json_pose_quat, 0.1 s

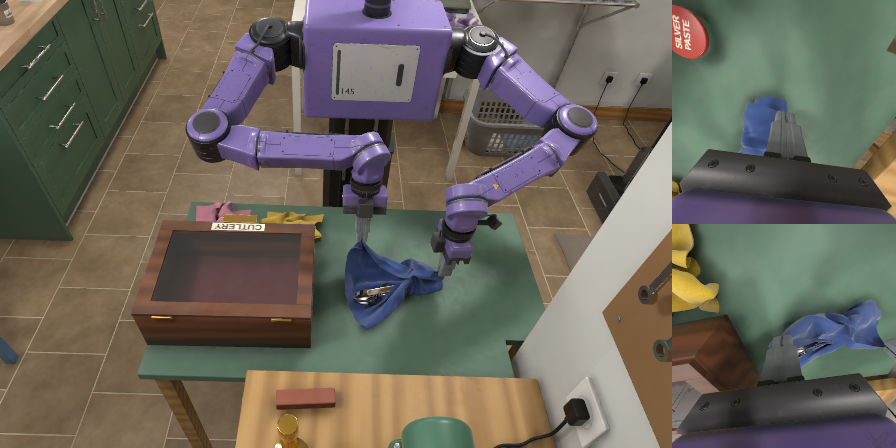R 424 -22 111, 21 0 -98, 0 100 1, 2. L 495 168 78, 3 0 -100, 99 10 3, 2. Base. Camera 1150 -117 931, -68 3 -73, 0 100 4
{"right": {"position": [0.424, -0.022, 0.111], "rotation": [0.105, 0.002, 0.994, 0.002], "gripper": 0.002}, "left": {"position": [0.495, 0.168, 0.078], "rotation": [0.011, 0.669, 0.743, 0.011], "gripper": 0.002}, "base": [0.000, 0.000, 0.000]}

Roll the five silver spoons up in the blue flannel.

{"right": {"position": [0.422, -0.023, 0.111], "gripper": 0.000}, "left": {"position": [0.491, 0.169, 0.085], "rotation": [0.015, 0.669, 0.743, 0.016], "gripper": 0.003}, "base": [0.000, 0.000, 0.001]}
